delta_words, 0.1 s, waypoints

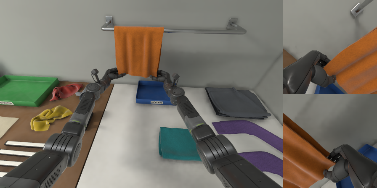R 74 453 669, -83 9 55, 56 0 83, 29, tips 15 23 124, 21 68 125, 4 66 125, -13 66 122, -28 66 109. L -115 445 679, 89 9 44, 44 0 -90, 26, tips 15 -25 125, 21 -66 125, 4 -66 126, -12 -67 121, -28 -74 110. Base. Head 4 42. Camera 1452, 0 68 74, 100 0 0

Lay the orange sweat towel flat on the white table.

R right 0 tipaway 0 close 10t500505500i500495500m500493500r500492500l500493500 L left 1 tipaway 0 close 12t500494500i500507500m500508500r500507500l500506500 B500500500 E500501
